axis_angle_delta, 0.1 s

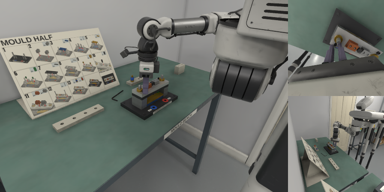R 547 -24 99, 0 1 -100, 68 -73 -1, 14. Base. Camera 137 403 418, 60 -62 -51, -70 -71 4

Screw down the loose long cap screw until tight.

position: -0.1 0.1 0.0; rotation: 0.00 0.00 -1.00 12.9; gripper: 0.0
base: 0.0 0.0 0.0
